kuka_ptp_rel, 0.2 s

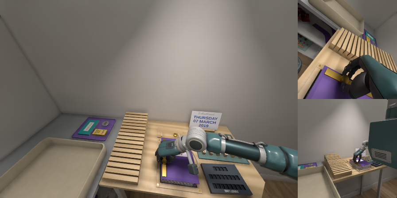R joints 76 63 -93 127 85 -45 -18, 390 -81 73, 1 0 -100, 21 98 0, 16, tips 14 31 123, 25 62 125, 5 62 124, -10 40 57, -21 40 52. Torso joints 646. Base. Camera 142 -4 608, 84 0 -55, 0 -100 0

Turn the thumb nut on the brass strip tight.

PTP_REL {A1 -8.63, A2 0.89, A3 7.89, A4 5.40, A5 -19.44, A6 -4.33, A7 27.27}
GRIP(1.2)
SET_ring({ring_x 0.1, ring_y 0.8, ring_z -1.1})
